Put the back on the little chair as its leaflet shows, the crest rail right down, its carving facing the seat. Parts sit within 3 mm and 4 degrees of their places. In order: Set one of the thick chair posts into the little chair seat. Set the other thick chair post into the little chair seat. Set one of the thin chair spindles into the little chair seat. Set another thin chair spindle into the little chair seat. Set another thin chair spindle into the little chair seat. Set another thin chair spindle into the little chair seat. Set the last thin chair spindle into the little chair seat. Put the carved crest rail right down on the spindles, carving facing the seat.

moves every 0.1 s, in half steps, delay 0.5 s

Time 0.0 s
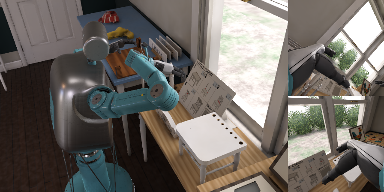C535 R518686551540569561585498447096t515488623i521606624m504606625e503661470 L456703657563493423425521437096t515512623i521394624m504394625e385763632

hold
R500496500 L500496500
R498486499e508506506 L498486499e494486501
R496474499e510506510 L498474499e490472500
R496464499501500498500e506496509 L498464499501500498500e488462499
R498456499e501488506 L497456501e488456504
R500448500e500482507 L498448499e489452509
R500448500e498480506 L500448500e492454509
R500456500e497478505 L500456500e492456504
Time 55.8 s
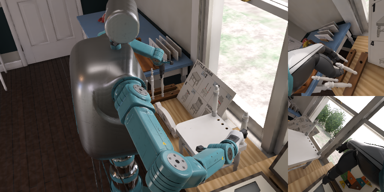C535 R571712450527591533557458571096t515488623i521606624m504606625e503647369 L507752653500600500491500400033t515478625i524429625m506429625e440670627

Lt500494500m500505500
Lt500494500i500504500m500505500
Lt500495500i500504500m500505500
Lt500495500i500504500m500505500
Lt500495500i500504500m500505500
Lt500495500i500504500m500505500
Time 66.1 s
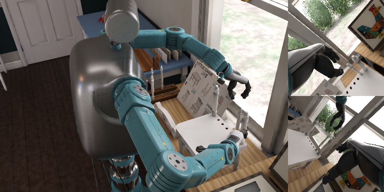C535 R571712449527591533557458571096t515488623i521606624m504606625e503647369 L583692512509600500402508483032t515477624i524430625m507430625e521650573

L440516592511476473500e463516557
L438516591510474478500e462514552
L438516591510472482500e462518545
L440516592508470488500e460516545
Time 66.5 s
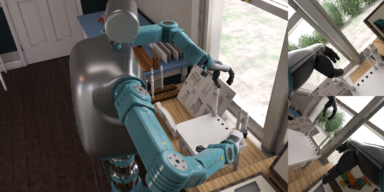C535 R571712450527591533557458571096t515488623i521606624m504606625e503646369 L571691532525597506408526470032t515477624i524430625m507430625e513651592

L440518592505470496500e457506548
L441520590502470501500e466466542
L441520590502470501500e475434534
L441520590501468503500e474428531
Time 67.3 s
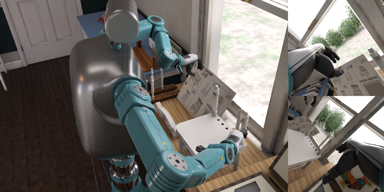C535 R571712450527591533557458571096t515488623i521606624m504606625e503647369 L546697572536589528433546442032t515477624i524430625m507430625e497648613

L437528588498470503500e429506541
L439528586494472505500e410510543
L439528586487472508500e387520541
L439528586482474509500e360528538
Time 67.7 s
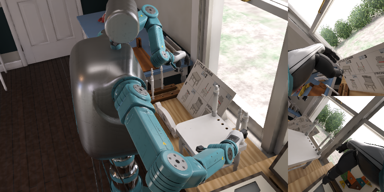C535 R571712450527591533557458571096t515488623i521606624m504606625e503646369 L532701591528590534447544428032t515477624i524430625m507430625e488640620

L439528586478474511500e357522526
L439530586473476511500e361514509
L441534583470478509500
L441540583471480507500
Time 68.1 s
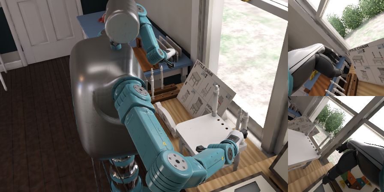C535 R571712450527591533557458571096t515488623i521606624m504606625e503646369 L519707610517592534462538416032t515477624i524430625m507430625e468643629

L445550581474482506500
L448564573481482504500
L454576563484484501500
L467586545
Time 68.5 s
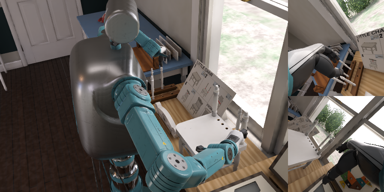C535 R571712450527591533557458571096t515488623i521606624m504606625e503647369 L505715627505598517476518404032t515477624i524430625m507430625e439646632

L479592527497496501500
L492586512
L498572503
L500552500
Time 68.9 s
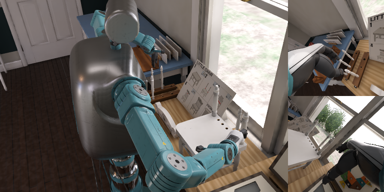C535 R571712450527591533557458571096t515488623i521606624m504606625e503647369 L494728643500600501489501401032t515477624i524430625m507430625e426647629

L501536498
L501524498e513512499
L500516500
L497508501
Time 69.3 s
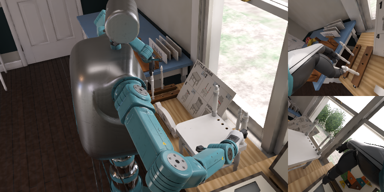C535 R571712450527591533557458571096t515488623i521606624m504606625e503647369 L491746646500600500491500400032t515477624i524430625m507430625e435649631

hold
hold
Lt500495500i500505500m500504500
L500500500
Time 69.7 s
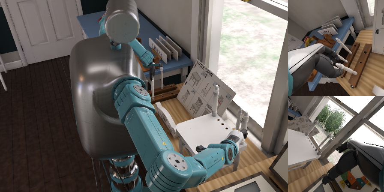C535 R571712450527591533557458571096t515488623i521606624m504606625e503647369 L491752646500600500491500400032t515477624i524430625m507430625e439651631

Li500505500m500504500
Lt500496500i500505500m500504500
Lt500496500i500505500m500504500
Li500505500m500504500
Lt500496500i499505500m500504500
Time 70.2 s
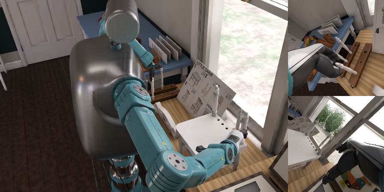C535 R571712450527591533557458571096t515488623i521606624m504606625e503647369 L491752646500600500491500400028t515474624i524432625m507431625e439651631

Lt500496500i500505500m500504500
Lt500496500i500506500m500504500
Lt500501500i500501500m500505500
Lm500505500
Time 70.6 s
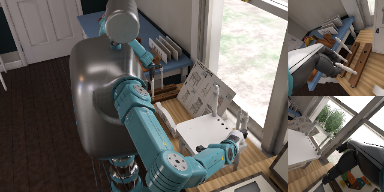C535 R571712450527591533557458571096t515488623i521606624m504606625e503647369 L491753646500600500491500400016t515469624i524439625m507437625e440651631

Lm500502500
Lt501490498i499506498m500501499
Lt502484496i498509498m499503498
Lt501486496
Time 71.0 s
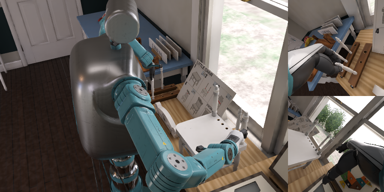C535 R571712450527591533557458571096t515488623i521606624m504606625e503647369 L491752646500600500491500400010t515467625i525443626m507442625e440651631

Lt502487496i498509497m500505498
Lt502487496
Lm500505497
hold
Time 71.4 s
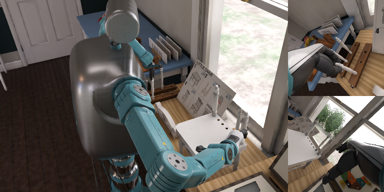C535 R571712450527591533557458571096t515488623i521606624m504606625e503647369 L491752646500600500491500400008t515466624i524443626m506443625e439651631

L500492500
L500476500
L500454500
L501436498t502486496i498509497
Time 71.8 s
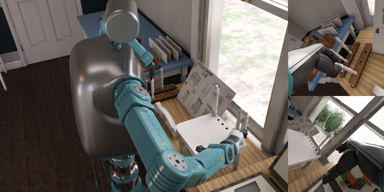C535 R571712450527591533557458571096t515488623i521606624m504606625e503647369 L491752646500600500491500400007t514466624i524444626m507443625e440651631

L503420495t502485495
L507406490t502484495m500506498
L515400479500504500500t502483494i497511496m500507497
L525404464500510500500t503482494
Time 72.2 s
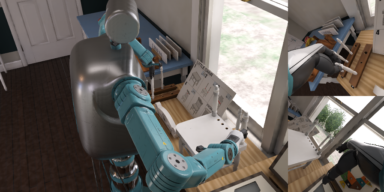C535 R571712450527591533557458571096t515488623i521606624m504606625e503647369 L491747646500600500491500400007t514466624i524444626m506443624e436650631

L537414450500516500500
L545426438499520502500
L551438428499522502500
L556448422500524500500
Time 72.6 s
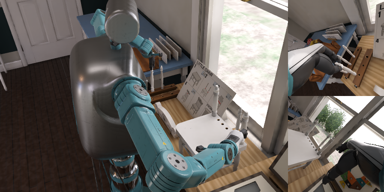C535 R571712450527591533557458571096t515488623i521606624m504606625e503647369 L493728644501600500490500401007t514465624i524444626m507443625e426645629

L559456417500526500500
L560462415500528500500
L560466415500530500500
L560470415499530502500e587492504
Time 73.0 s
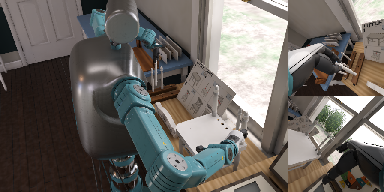C535 R571712450527591533557458571096t515488623i521606624m504606625e503647369 L501711631500600500476500403007t514465624i524444626m507443625e428645630

L560472412499530502500e592486500
L560472412500532500500e593486491
L558476411498534499500e588490485
L558476411498534499500e587488479
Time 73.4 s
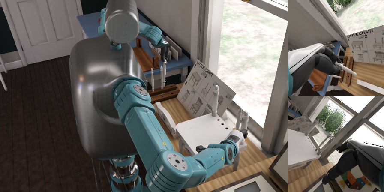C535 R571712450527591533557458571096t515488623i521606624m504606625e503647369 L513704615501600501459501409007t515465624i524444626m507443625e439645632

L556478410500532500500e592488471
L556482407500532500500e589488466
L555486405498534499500e582490462
L554486406498532499500
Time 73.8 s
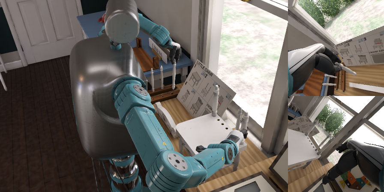C535 R571712450527591533557458571096t515488623i521606624m504606625e503646369 L527697594500600501436501423007t515465624i524444626m507443625e463643630

L552488407498532499500
L551492404498530499500
L551496404500530500500e569494441
L549498403500528500500e565492440
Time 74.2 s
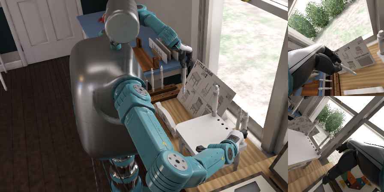C535 R571712449527591533557458571096t515488623i521606624m504606625e503646369 L539693574500600501420500441007t515465624i524444626m507443625e483640623

L549500403498526499500e560496434
L549502403498524499500t503483494i497512495m499507497
L551504404498522499500
L554506406498520499500
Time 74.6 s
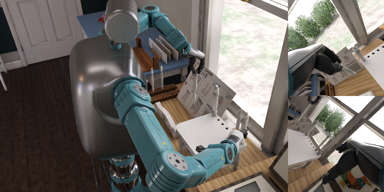C535 R571712450527591533557458571096t515488623i521606624m504606625e503646369 L549691556500600500409500458007t515465624i524444626m507443625e495640615

L561510414498514499500
L570514422499508497500e536506418
L573516436499504497500
L569518455
